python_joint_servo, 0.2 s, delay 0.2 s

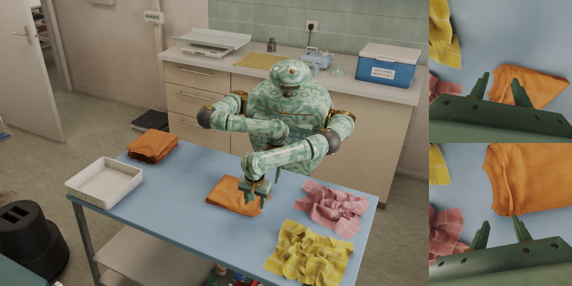R joints 119 5 -90 107 -124 110 65, 441 46 75, 18 -1 -98, 3 -100 1, 48. L joints 124 6 -111 56 -92 110 13, 610 50 76, -19 -3 -98, 5 -100 3, 48. Torso joints 165. Base. Camera 1623 435 1001, -75 -41 -52, -47 88 -2
right.servo_j([2.085, 0.088, -1.567, 1.870, -2.166, 1.922, 1.130])
right.gripper.move(0.048)
left.servo_j([2.160, 0.102, -1.929, 0.982, -1.611, 1.920, 0.221])
left.gripper.move(0.048)
torso.move(0.165)
base.move(0.000, 0.000, 0.000)

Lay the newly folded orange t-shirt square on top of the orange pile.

right.servo_j([2.087, 0.065, -1.624, 1.837, -2.176, 1.934, 1.111])
left.servo_j([2.117, 0.148, -1.882, 1.044, -1.598, 1.833, 0.299])
